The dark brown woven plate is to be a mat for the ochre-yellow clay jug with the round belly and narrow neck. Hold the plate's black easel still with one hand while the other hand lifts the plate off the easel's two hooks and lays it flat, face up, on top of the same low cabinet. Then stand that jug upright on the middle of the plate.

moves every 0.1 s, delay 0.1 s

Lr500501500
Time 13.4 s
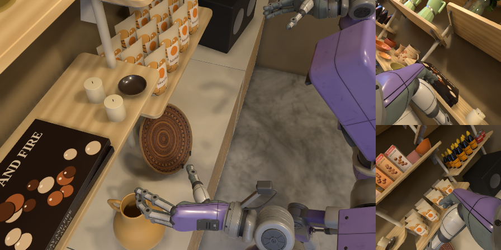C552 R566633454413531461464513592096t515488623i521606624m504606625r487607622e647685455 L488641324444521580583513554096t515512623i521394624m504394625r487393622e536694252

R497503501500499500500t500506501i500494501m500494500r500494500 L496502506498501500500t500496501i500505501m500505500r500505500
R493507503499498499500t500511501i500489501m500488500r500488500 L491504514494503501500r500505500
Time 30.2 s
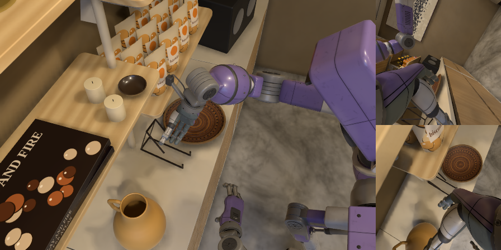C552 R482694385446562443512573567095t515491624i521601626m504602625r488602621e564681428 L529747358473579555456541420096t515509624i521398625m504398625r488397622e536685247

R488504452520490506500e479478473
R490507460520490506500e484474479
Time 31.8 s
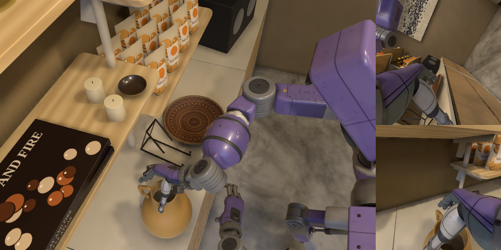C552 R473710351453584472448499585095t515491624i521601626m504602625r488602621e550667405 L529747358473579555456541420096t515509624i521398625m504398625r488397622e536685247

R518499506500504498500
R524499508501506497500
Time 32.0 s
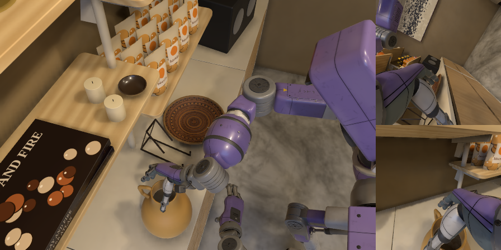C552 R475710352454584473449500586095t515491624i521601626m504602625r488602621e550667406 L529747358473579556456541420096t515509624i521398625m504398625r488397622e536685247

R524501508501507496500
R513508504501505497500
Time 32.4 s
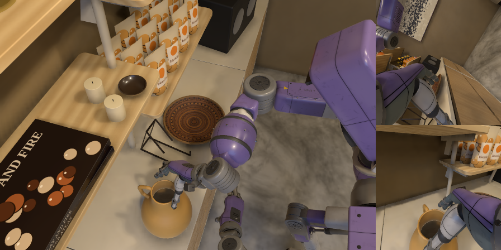C552 R483712355455586478456500590095t515491624i521601626m504602625r488602621e551667409 L530747358473579555456541420096t515509624i521398625m504398625r488397622e536685247

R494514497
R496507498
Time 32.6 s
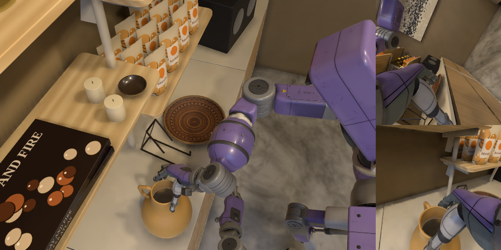C552 R481716354455587478456500590095t515491624i521601626m504602625r488602621e551669407 L529747358473579555456541420096t515509624i521398625m504398625r488397622e536685247

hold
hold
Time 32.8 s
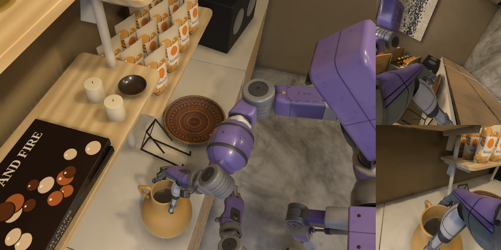C552 R481717354455587478456500590095t515491624i521601626m504602625r488602621e551670406 L529747358473579555456541420096t515509624i521398625m504398625r488397622e536685247

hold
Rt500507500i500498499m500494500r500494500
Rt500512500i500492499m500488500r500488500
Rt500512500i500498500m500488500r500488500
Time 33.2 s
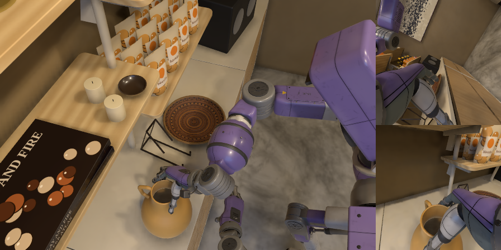C552 R481717354455587478456500590092t515493624i521600626m504601625r488601621e550670406 L529747358473579555456541420096t515509624i521398625m504398625r488397622e536685247

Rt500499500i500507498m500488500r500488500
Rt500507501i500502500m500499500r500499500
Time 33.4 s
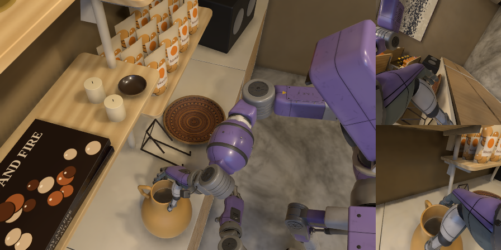C552 R481717353455587478456500590079t515500624i521594626m504592625r488592621e550670406 L529747358473579555456541420096t515509624i521398625m504398625r488397622e536685247

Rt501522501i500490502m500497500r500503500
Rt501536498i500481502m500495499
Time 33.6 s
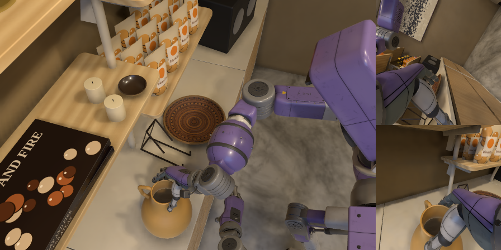C552 R480717354455587478456500590083t515498624i521601626m504590625r488587622e550670406 L529747358473579555456541420096t515509624i521398625m504398625r488397622e536685247

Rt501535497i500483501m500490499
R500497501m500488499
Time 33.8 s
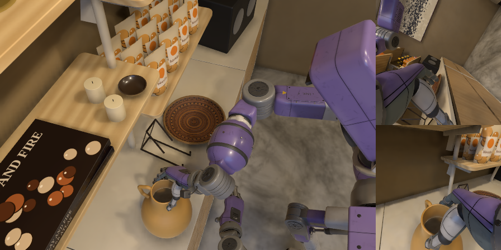C552 R481717353455587478456500590075t516503625i521594627m504593625r488591622e550670406 L530747358473579556456541420096t515509624i521398625m504398625r488397622e536685247

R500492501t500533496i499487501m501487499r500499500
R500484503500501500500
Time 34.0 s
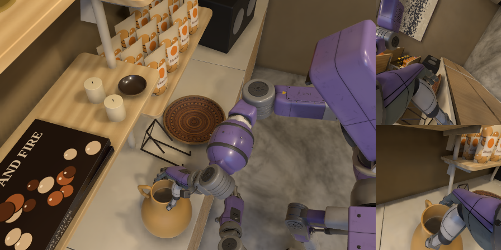C552 R481717353455587478456501590073t516504625i521592627m504592625r488591622e550670406 L529747358473579555456541420096t515509624i521398625m504398625r488397622e536685247

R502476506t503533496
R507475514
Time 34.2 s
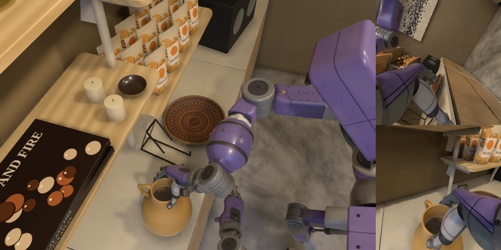C552 R481714354456587478457501590073t513504625i521592627m504593625r488591621e550669406 L529747358473579555456541420096t515509624i521398625m504398625r488397622e536685247

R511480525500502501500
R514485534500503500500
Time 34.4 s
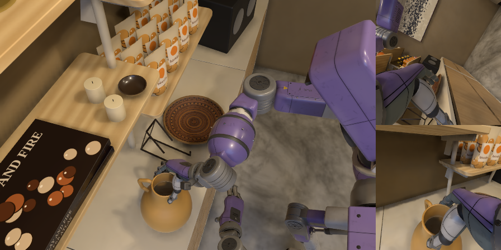C552 R482709357455587478457501590073t514505625i521592627m504593625r488590622e551666410 L529747358473579556456541420096t515509624i521398625m504398625r488397622e536685247

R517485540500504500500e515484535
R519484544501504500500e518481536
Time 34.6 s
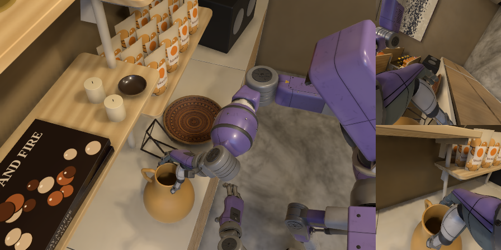C552 R485706364455587479459501591073t514505625i521592627m504593625r488590622e554665416 L529747358473579556456541420096t515509624i521398625m504398625r488397622e536685247

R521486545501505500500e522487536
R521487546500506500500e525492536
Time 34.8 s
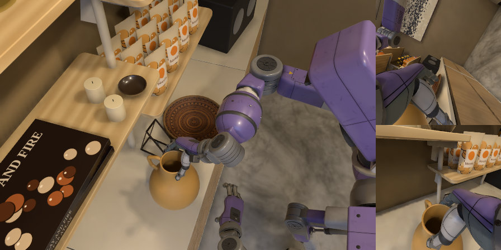C552 R488703373454586480462501592073t514505625i521592627m504593625r488590622e557661424 L529747358473579555456541420096t515509624i521398625m504398625r488397622e536685247

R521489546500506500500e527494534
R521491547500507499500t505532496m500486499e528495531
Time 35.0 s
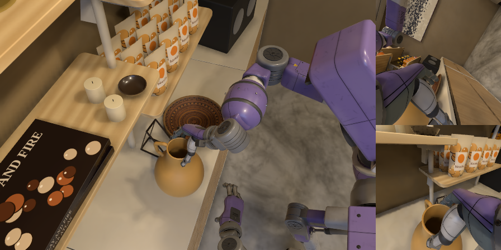C552 R493701384453586482466501594073t514505625i521592627m504593625r488590622e563659432 L529747358473579556456541420096t515509624i521398625m504398625r488397622e536685247

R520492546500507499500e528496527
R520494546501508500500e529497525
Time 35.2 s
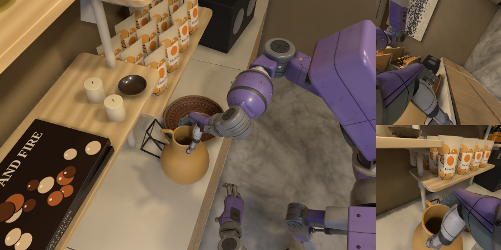C552 R497699394452586485471501596073t514505625i521592627m504593625r488590622e569658439 L529747358473579556456541420096t515509624i521398625m504398625r488397622e536685247

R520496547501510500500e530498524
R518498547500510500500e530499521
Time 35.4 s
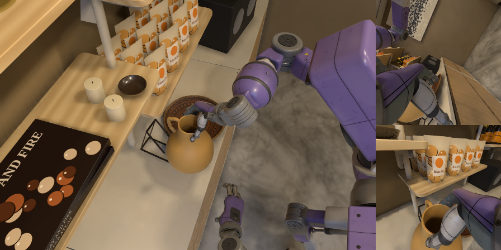C552 R502698405451587488477501597073t516505625i521592627m503593625r488590622e576658445 L529747358473579555456541420096t515509624i521398625m504398625r488397622e536685247

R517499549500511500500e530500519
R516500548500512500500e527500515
